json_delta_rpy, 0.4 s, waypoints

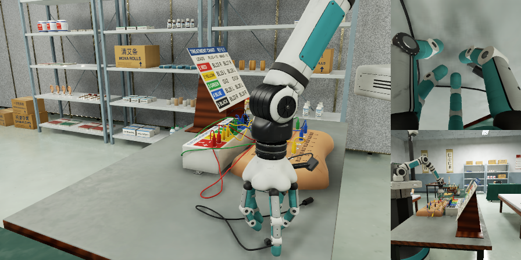R -13 574 30, 0 0 -100, -56 83 0, 83, tips 0 -41 147, 20 -6 146, 51 70 147, -12 17 147, -20 -7 147. Base. Camera -521 894 395, 92 -30 -27, -31 -95 -1

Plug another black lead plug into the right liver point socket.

{"arm": {"position": {"x": -0.1, "y": 0.0, "z": 2.5}, "grip": 0.54, "thumb": {"thumb_x": 0.0, "thumb_y": 0.4, "thumb_z": 0.0}, "index": {"index_x": -0.2, "index_y": 0.0, "index_z": 0.0}, "middle": {"middle_x": 1.8, "middle_y": 2.2, "middle_z": -0.4}, "ring": {"ring_x": -0.6, "ring_y": 0.7, "ring_z": -0.3}, "little": {"little_x": -0.3, "little_y": -0.3, "little_z": 0.0}}, "base": {"forward": 0.2, "left": -0.5, "turn_left": 0.0}}
